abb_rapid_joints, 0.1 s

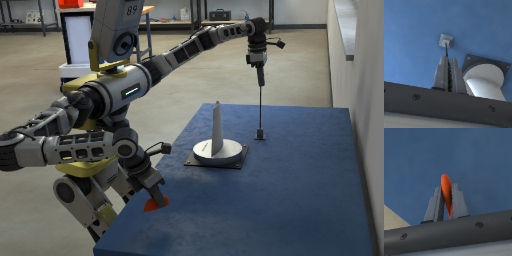R joints 53 86 -52 115 -79 73 -34, 388 -329 64, 19 33 -92, 88 -48 0, 14. L joints 126 56 -108 88 -75 98 41, 473 332 224, 10 2 -99, 18 -98 0, 3. Torso joints 305. Base. Camera 958 -1252 681, -42 84 -36, 90 43 -5
T_ROB_R: MoveAbsJ [53.4,86.1,-52.1,115.4,-79.3,73.3,-34.4], vmax, fine, tool0;
T_ROB_R: g_MoveTo 14.3;
T_ROB_L: MoveAbsJ [125.7,55.7,-107.7,88.0,-74.8,98.3,41.0], vmax, fine, tool0;
T_ROB_L: g_MoveTo 3.4;
Set_torso [304.7];
Set_base [0.0,0.0,0.0];

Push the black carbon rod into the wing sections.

T_ROB_R: g_MoveTo 0.1;
T_ROB_L: MoveAbsJ [127.7,53.7,-106.2,84.3,-73.5,101.8,39.8], vmax, fine, tool0;
T_ROB_L: g_MoveTo 0.0;
